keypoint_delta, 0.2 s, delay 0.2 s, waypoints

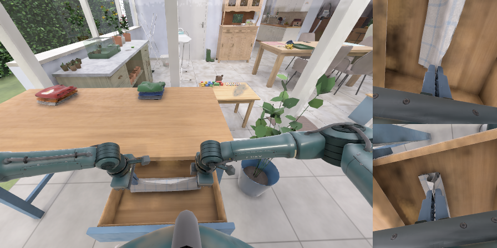R 50 521 290, -10 98 17, 3 17 -98, 4. L -205 521 281, 8 98 17, 3 17 -99, 3. Base. Head 0 39. Camera 1305, 0 63 78, 100 0 0

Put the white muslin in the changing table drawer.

R500518482501500504502501495 L500518480501500507501501498 B501500500 E500500
